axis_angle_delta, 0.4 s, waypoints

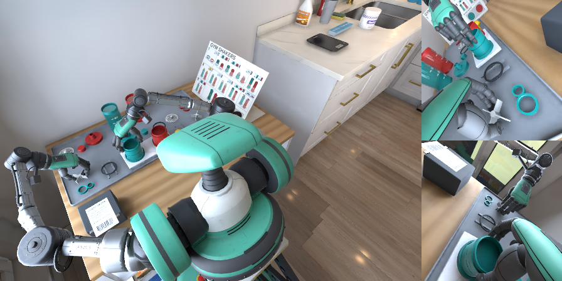R 569 116 89, 0 0 -100, 8 100 0, 68, tips 15 4 124, 24 86 125, 6 86 125, -10 41 66, -21 39 60. L 606 346 26, 0 -1 -100, -1 100 -1, 33, tips 15 -23 124, 24 -71 126, 6 -71 125, -10 -40 66, -22 -39 59. Base. Camera -116 193 786, 53 -39 -75, -61 -79 -2

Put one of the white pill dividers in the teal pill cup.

right position: 0.0 -0.1 -0.6; rotation: 0.18 0.19 -0.96 0.4; gripper: 5.0; thumb: 0.2 3.4 -0.4; index: -0.1 -1.8 -0.2; middle: 0.0 -1.5 -0.3; ring: 0.0 0.0 -0.4; little: 0.0 0.0 -0.4
left position: 0.0 0.0 0.0; rotation: 0.41 -0.17 -0.89 0.8; gripper: 3.3; thumb: 0.0 0.0 0.0; index: 0.0 0.0 0.0; middle: 0.0 0.0 0.0; ring: 0.0 0.0 0.0; little: 0.0 0.0 0.0
base: 0.0 0.1 0.0
